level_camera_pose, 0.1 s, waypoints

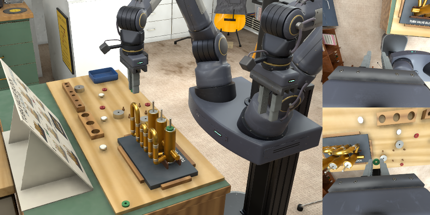R -83 544 1120, 0 100 1, -44 0 90, 20. L 259 459 815, 0 100 0, -44 0 90, 30. Base. Camera 1583, 0 48 88, 100 -1 0
R479636530500600501456500590020 L565615454500600500456500590030 B500500500

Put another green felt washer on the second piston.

R489630514500600500456500590016
